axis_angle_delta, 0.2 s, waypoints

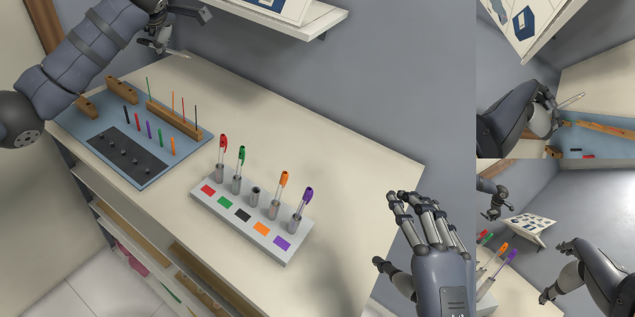R 542 -253 181, 68 60 -42, 32 28 91, 96, tips 15 -12 123, 21 106 124, 4 106 125, -13 107 122, -28 104 102. L 643 352 215, 2 26 -97, -81 -56 -16, 0, tips 17 -37 106, 19 -53 108, 7 -45 64, -10 -42 57, -21 -41 52. Base. Camera 214 -182 553, 58 38 -72, 61 -79 8

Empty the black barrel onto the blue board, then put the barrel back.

right position: 0.0 0.0 0.0; thumb: 0.0 0.0 0.0; index: 0.0 0.0 0.0; middle: 0.0 0.0 0.0; ring: 0.0 0.0 0.0; little: 0.0 0.0 0.0
left position: 0.6 2.7 -0.8; rotation: -0.41 -0.30 0.86 8.7; thumb: 0.1 -0.3 -0.1; index: 0.1 0.4 -0.2; middle: 0.0 0.0 0.1; ring: 0.0 0.0 0.0; little: 0.0 0.1 0.0
base: 0.0 0.0 0.0
